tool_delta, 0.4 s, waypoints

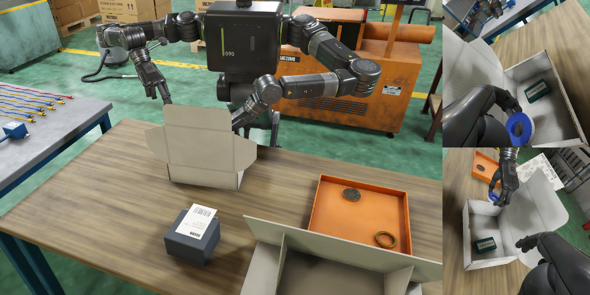R -236 532 1033, 0 100 0, 60 0 -80, 96, tips 15 -12 123, 24 106 124, 7 107 126, -10 40 66, -21 39 60. L 22 632 907, 0 100 1, 100 0 5, 46, tips 15 -15 124, 24 -75 125, 7 -77 125, -10 -43 56, -22 -41 51. Base. Camera 778, -2 59 81, 100 4 0

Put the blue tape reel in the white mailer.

R499500500t500500500i500500500m500500500r500500500l500500500 L517446561500499503485t501481497i499510498m500510498r500500500l500500500 B500500500
